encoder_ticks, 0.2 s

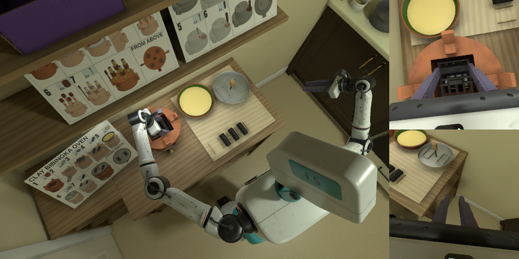R joints -14 54 55 112 -94 97 -26, 393 -493 193, 60 29 -74, 42 -91 -1, 26. L joints 81 35 -71 51 -83 89 -72, 611 247 105, 1 -37 -93, -100 -4 0, 79. Torso joints 384. Base. Camera 180 311 1229, 28 -16 -95, -51 -86 0
1885,2657,2678,3317,976,3147,1748,26,2965,2441,1238,2632,1098,3059,1226,79,384,0,0,2048

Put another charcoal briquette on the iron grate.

1885,2657,2678,3317,976,3147,1748,26,2993,2441,1243,2635,1103,3087,1239,79,384,0,0,2048
